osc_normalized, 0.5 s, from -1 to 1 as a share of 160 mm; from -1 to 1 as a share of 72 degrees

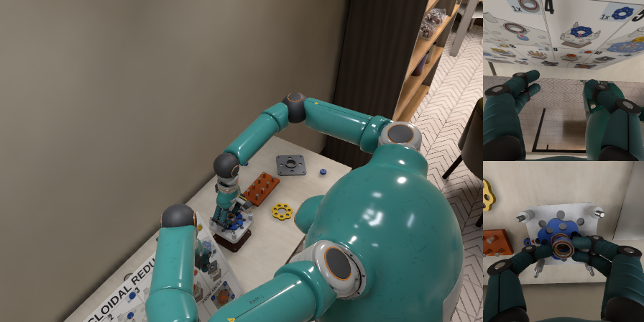R 412 40 100, 0 -1 -100, 1 100 -1, 25, tips 0 -23 129, 12 19 129, -12 18 131. L 313 322 219, -1 0 -100, 0 -100 0, 73, tips 0 46 146, 12 -44 147, -12 -45 147. Base. Camera -83 642 1082, 43 -59 -69, -82 -58 -2

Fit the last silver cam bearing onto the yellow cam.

[0.001, 0.003, -0.018, -0.079, -0.034, 0.000, 0.84, 0.000, 0.000, 0.000, 0.000, 0.003, 0.009, 0.000, 0.000, 0.000, 0.000, 0.000, 0.000, 0.000, 0.000, 0.000, -0.16, 0.000, 0.000, 0.000, 0.000, 0.000, 0.000, 0.000, 0.000, 0.000, 0.000, 0.000, 0.000]
